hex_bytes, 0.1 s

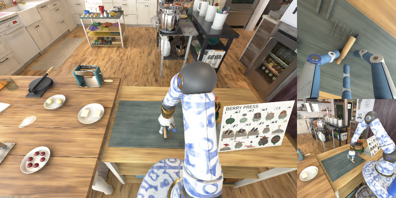R 105 743 421, 0 100 0, -100 0 3, 42, tips 0 -29 146, 25 14 147, -25 14 147. Base. Camera 796, 0 74 68, 100 0 0

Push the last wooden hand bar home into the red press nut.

7FC802837800800800B3F800800800800800800800800800800800800
